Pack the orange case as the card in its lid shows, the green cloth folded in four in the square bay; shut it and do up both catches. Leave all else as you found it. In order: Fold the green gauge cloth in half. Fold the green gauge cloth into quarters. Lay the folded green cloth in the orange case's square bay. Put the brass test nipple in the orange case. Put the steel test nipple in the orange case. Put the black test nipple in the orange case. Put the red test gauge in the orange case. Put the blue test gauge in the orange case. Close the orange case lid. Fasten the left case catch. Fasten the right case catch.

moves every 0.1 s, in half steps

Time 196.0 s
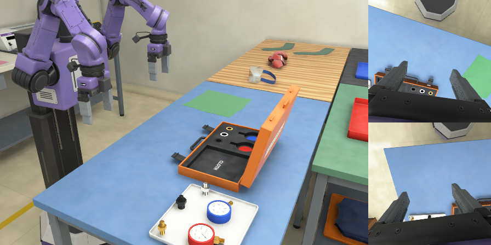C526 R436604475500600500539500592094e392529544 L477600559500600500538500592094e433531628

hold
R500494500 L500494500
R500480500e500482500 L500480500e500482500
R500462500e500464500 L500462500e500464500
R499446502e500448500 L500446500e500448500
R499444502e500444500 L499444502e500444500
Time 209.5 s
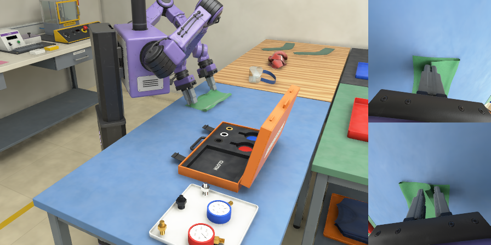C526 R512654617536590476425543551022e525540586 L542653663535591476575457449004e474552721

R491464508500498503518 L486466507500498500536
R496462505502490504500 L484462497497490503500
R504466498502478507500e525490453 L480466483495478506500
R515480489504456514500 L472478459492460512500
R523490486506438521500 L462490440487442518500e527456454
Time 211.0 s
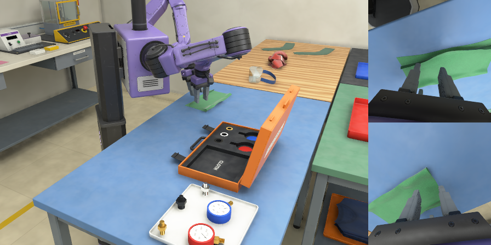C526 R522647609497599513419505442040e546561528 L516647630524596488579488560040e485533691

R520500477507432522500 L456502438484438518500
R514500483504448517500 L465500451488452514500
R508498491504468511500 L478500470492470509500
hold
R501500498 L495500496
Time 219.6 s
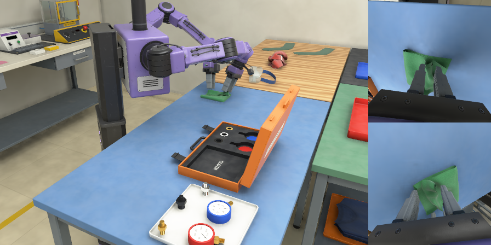C526 R557650650463592486446466423048e543580583 L537649660499592460554534577022e476562725

R491480495502498494500 L476438519500500500540e454482519
R484490488504498490500 L454418529500500500540e424478529
R478494486505500488500 L433402543503504500540e396476537
R473496482506500487500 L414396565508514497534e375482537
R466498478508498485500 L399398585515526495500e363498535
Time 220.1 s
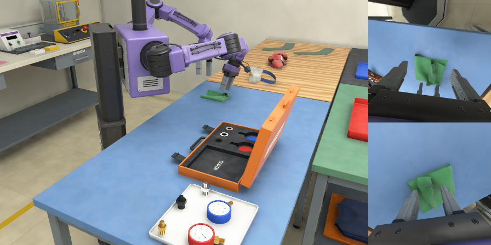C526 R553648648470595488444472422048e546574578 L526632668500592462557531576094e460557730

R461498474507498482500 L391404601520534496500e355518533
R457500470509498481500 L388408610522538496500e356540525
R456500472509498481500 L389410615524538494500e365564518
R456500472509498481500 L389410615524540494500e379586511
R458500472509498481500 L389412615524540494500e400606505
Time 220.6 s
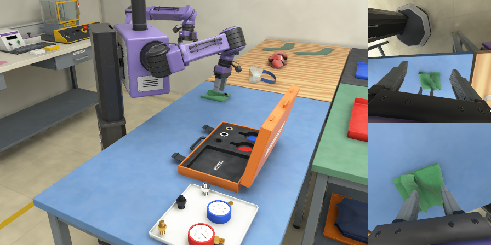C526 R545648642483598493443484420048e548567568 L504613690498597476575518563094e431567736

R460500473509498481500e502472464 L394416612525538495500
R470500479506498487500 L417434592521530497500
R479500484504498490500 L444454568515522498500
R488500489 L463470545511514499500
R491502492501500496500 L471476533510512501500
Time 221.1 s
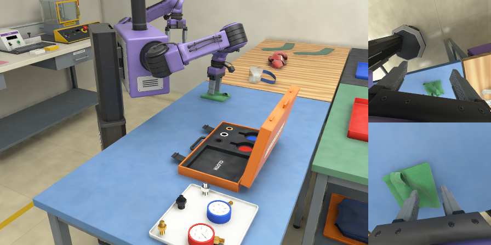C526 R539648639492600497442492419048e548562563 L490602706498599487586508551094e420583735

R491500495501500496500 L474478530507510501500
R491500495 L472478529507510501500
R491500495501498496500 L474478530506508500500
R492500493503500497500 L475478529506508500500
R492500493503500497500 L475480529506508500500
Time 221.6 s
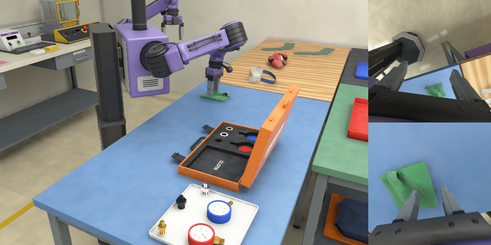C526 R538648638494600498442495418048e548561562 L485597712498600491589506545094e417585735

R494500495503500497500 L474480527506510500500
R494500495 L474478527507510498500
R494500498500500497500 L474476527507510498500
R494500498500500497500 L475476529507510498500
R494500498501500496500 L475478529507508498500
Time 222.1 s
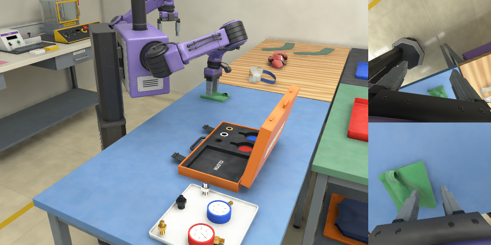C526 R536648637496600498442496418048e547560561 L480593717499600495592503539094e410581732

R494500495 L475478529507510498500
R491498492502500494500 L470474532507510498500
R488500489502498494500 L468472533507512498500
L475478526
R493500496
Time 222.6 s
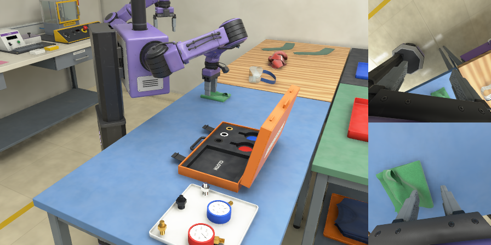C526 R535648636500600500443500418048e547558561 L475588723500600499594500533094e403576728

hold
hold
hold
hold
R510518504500494500500
R519536509501490498500
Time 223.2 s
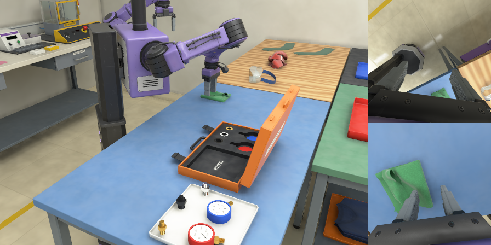C526 R535648636500600500444500417048e547558561 L474588724500600500594500533094e402576728

R522548508500488500500e511538509
R518546507500490500500e509538511
R512538505e508532507
R506530502501496498500
R502520501
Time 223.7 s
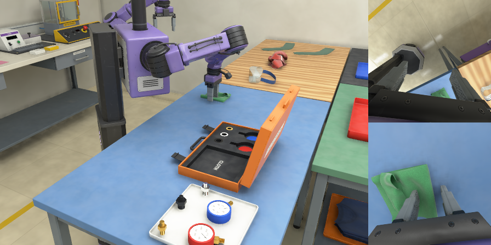C526 R538657637500600500449500414048e549565563 L474588724500600500594500533094e402576728

hold
L500500500
hold
hold
hold
R503506503499500502488
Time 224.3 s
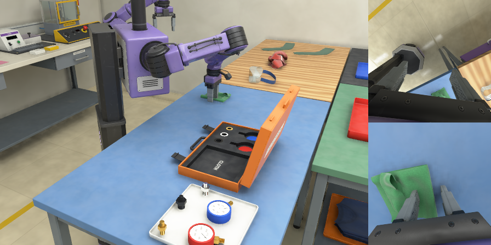C526 R538657637501600501449501414048e549565563 L474588723500600500594500533094e402576728

R506506508499500502476
R508506512
R507506514499500502490
R510506516499500502490
R510506516499500502492
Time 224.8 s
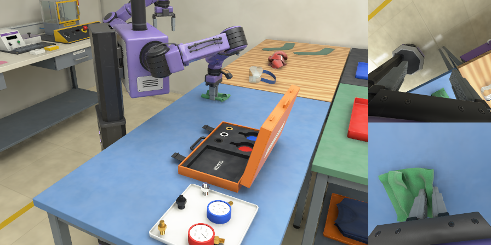C526 R539657639500600501449501414016e548566564 L474588723500600500594500533094e402576728

R510506516499500502492
R507506517499500502494
R505506512500500500494
R503506508500500500495
hold
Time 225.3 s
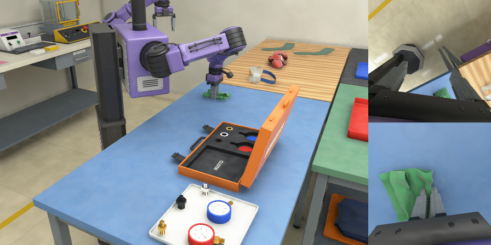C526 R541657642500600500449500414010e548566567 L474588723500600500594500533094e402576728

hold
hold
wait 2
R505482507
R509456514
R514424523e492468501
